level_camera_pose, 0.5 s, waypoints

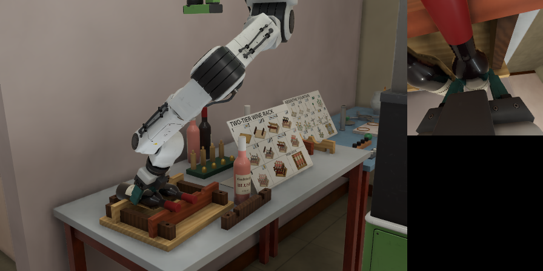R -203 527 1187, -42 84 33, -60 1 -80, 57. Base. Camera 619, -1 27 96, 100 3 0
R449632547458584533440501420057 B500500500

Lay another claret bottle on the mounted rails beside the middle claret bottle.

R449633547458585532440501420072
